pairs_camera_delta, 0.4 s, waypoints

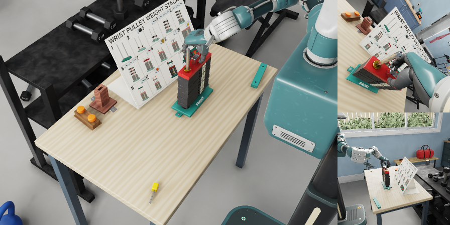R 96 -199 1370, 6 55 84, -83 -44 35, 30, tips 15 24 124, 24 69 125, 7 69 125, -10 39 64, -22 40 58. Base. Camera 1108, 0 -67 -75

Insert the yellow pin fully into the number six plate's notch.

position x=+1 y=-37 z=-40 grip=+1 thumb thumb_x=+0 thumb_y=+0 thumb_z=+0 index index_x=+0 index_y=+0 index_z=+0 middle middle_x=+0 middle_y=+0 middle_z=+0 ring ring_x=+0 ring_y=+0 ring_z=+0 little little_x=+0 little_y=-1 little_z=+2 | base forward=+0 left=+0 turn_left=+0.0
